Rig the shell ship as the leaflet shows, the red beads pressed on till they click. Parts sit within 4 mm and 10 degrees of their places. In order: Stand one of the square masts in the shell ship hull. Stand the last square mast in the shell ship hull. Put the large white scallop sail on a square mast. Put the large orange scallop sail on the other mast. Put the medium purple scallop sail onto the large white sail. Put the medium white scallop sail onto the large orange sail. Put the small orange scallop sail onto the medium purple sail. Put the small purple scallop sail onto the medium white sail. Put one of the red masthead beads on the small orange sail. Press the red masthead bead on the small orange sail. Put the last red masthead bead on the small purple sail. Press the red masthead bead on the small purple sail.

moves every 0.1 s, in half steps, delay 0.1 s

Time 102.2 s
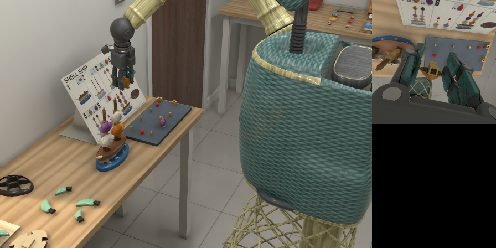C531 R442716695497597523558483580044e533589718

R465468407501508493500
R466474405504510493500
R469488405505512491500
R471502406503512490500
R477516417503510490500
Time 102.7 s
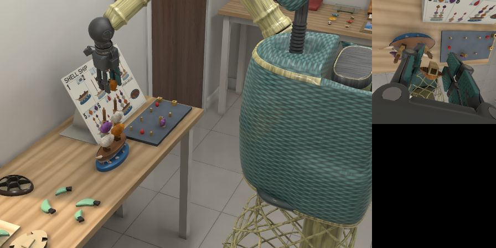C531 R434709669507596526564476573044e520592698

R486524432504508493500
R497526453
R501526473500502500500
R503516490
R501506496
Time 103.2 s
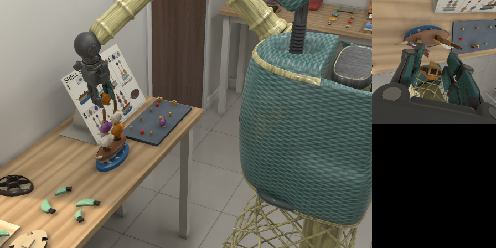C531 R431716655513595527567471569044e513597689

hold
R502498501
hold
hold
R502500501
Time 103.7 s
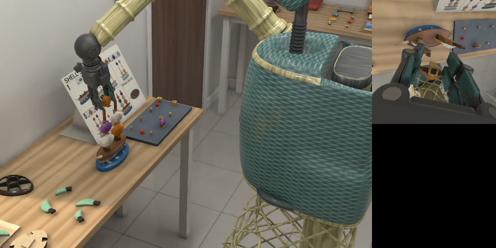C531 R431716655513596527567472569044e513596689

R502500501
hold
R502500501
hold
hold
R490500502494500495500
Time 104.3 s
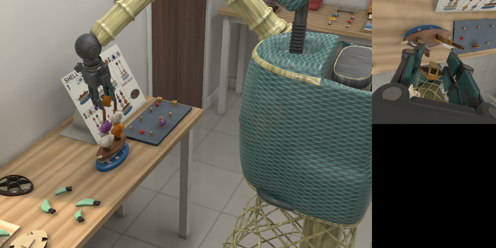C531 R432716655513595527567472569044e513596690

R481502505490500490500
R478504508489500488500
R482504509491500492500
R492504504
R498506499e495504496
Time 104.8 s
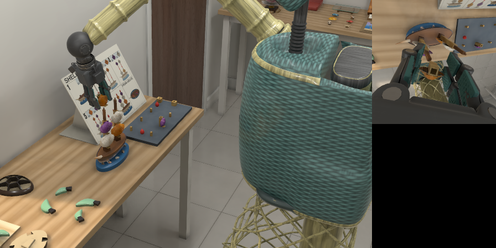C531 R427717657520596519564472571044e509603696

R501510498500500500500e496500492
R500510500
R499508502
R500508500
R498506499
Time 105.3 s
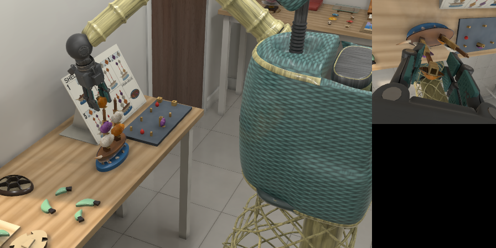C531 R427719657520596519564472571044e508603695

R498506499
R498506499
R500506500501500506500
R503502500500500516500
R508500499500500528500
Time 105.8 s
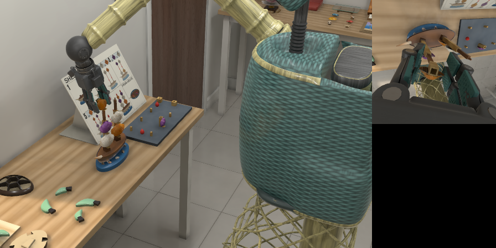C531 R427721657517597519565474571044e509602695

R511500499501500534500
R513500497499500536500
R510500498499500536500
R511500499501500534500
hold
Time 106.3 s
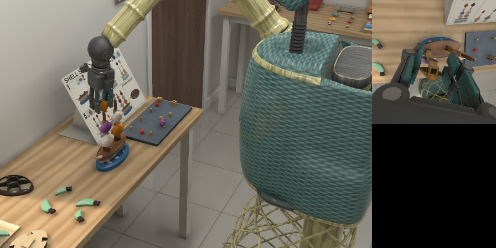C531 R429722657486597519570496571044e521589689

R504498498501500506500
R499502502
hold
hold
R501514498
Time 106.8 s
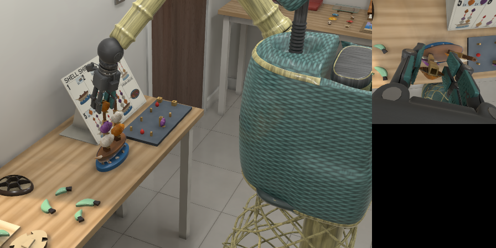C531 R430722657481596519570500571044e522587688

R500534500
R499538502
R499532502
R500524500
R501518498e493506487
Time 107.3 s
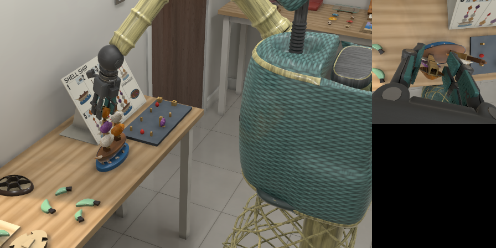C531 R430730657481596520570499571044e518591686

Re498502490
R500502500
hold
hold
hold
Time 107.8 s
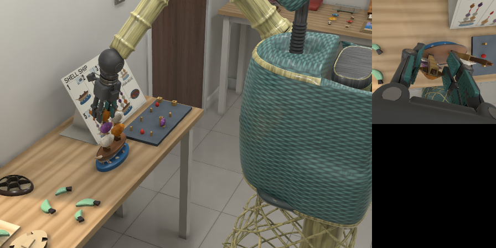C531 R430731657481596519570500571044e518591685

hold
R500500500500500500510
hold
hold
hold
R503488497
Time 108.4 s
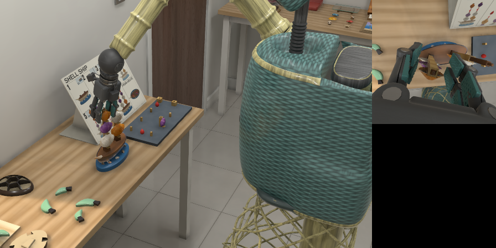C531 R430731657481596519570500571054e518591685

R508468494500496500500
R516446490500494500500
R526426490502490501500
R538428500502488501500
R548444514499488502500e563460533
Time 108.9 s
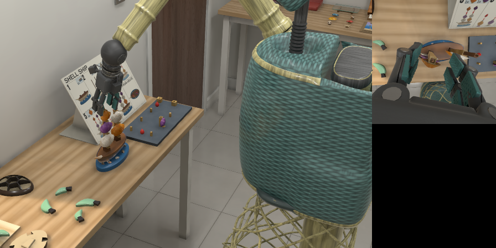C531 R434718655479596519566500575054e528583690

R556478533500488500500
R556516551500488500500
R556544564500490500505
R555554568500492500500
R556556574503492500500
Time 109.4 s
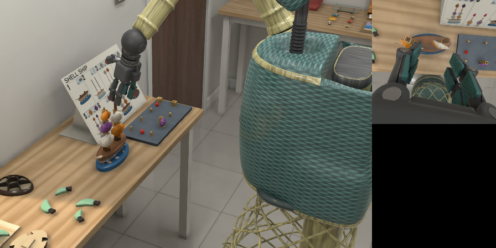C531 R451721670476596516557501582059e538579699

R555552575503492500500
R552550579500494500500e512498517
R551550580500494500500
R550548582500494500500
R550546582503494500500
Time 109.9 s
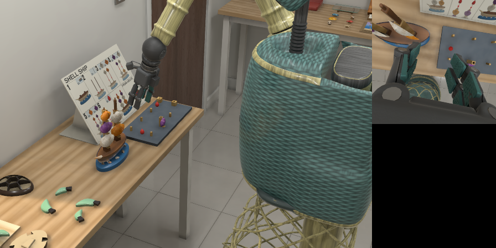C531 R465735692474596514551501586059e541579704

R548548580503494500500
R546548579502494501500
R542546573500494500500e468508461
R533540558501496498500e482518522
R529538550501496498500e503528585
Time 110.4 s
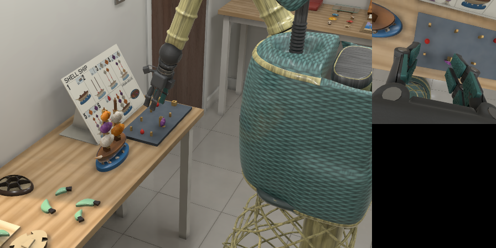C531 R475746711473595513547501588059e536581702

R528542548502494501500e513538617
R524550543502492501500e516550629
R518550532502492501500e514558622
R508544519502492501500e505552592
R504532508e500538557
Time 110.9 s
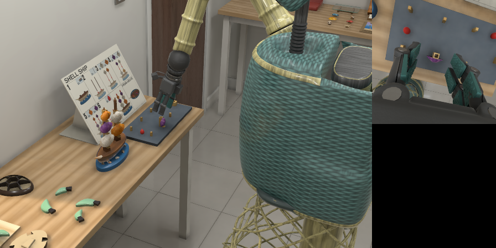C531 R482759722472595512541501591059e539594733

R502516501e501520527
Re502506507
hold
hold
hold
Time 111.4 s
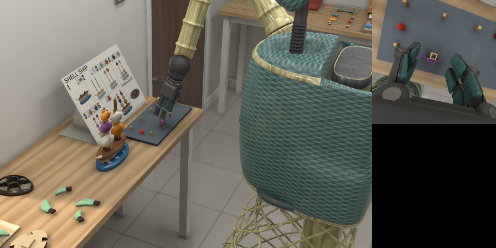C531 R482762722471595512540500592059e539596736

hold
R500498497500498500500
hold
R500500497
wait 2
R495518503501502498500
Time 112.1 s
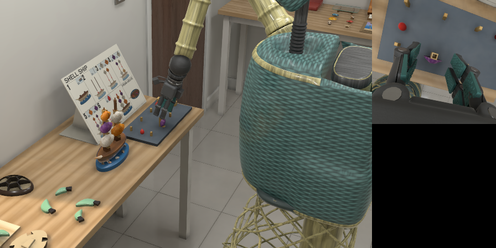C531 R482762722471595512539500592059e539596736

R487538507
R484548507500502500500
R485546509
R491538505
R493528502
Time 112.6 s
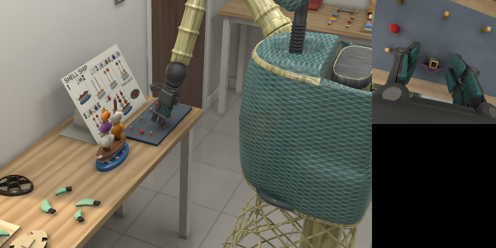C531 R478773724472595512540500592059e533608744

R494514501
hold
hold
R501498498500500500476
hold
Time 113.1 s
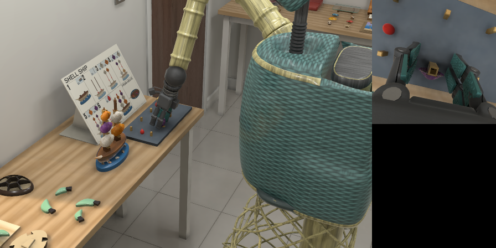C531 R478775724472595512540500592057e532610745

R500500500
hold
R500498500
R500482500
R500464500
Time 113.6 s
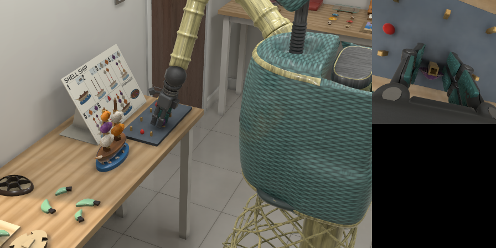C531 R478775724472595512540500592044e533608744

R500448497
R496440492
R489428478501502498500e499420391
R483422463501504496500e498418372
R480428455502504494500e501434385
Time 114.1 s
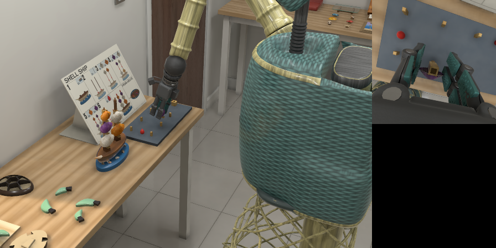C531 R476759721472595513541500591044e536590723

R480442458502506494500e514460439
R482454462502506494500e527482501
R480450458501508493500
R476436441501510493500
R467426427502510491500
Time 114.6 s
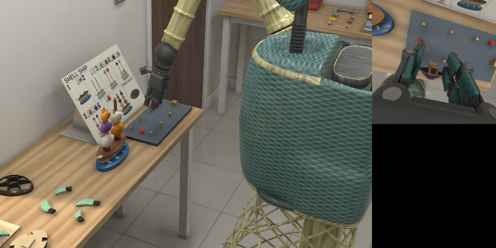C531 R471743709479596517547495588044e542583718

R462426423503510490500
R458432427502510491500
R454438429502510491500
R451438427502510491500
R448440424502510491500
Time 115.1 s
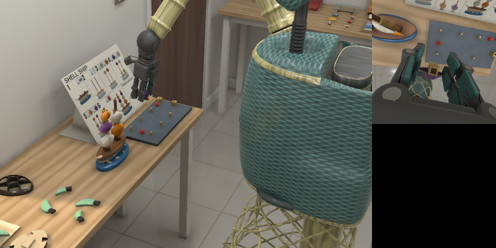C531 R459722687490597521555487583044e541581712

R442448429503512490500e461506453
R436458440503514487500e448516450
R436476458504516485500
R444498483504516485500
R458514504506516487500
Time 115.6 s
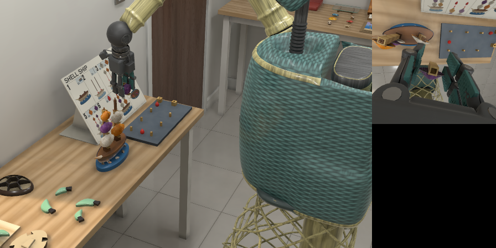C531 R445713673504597525562478575044e528586701

R470520514504512488500
R483516512502508494500
R493508505
hold
R502498501
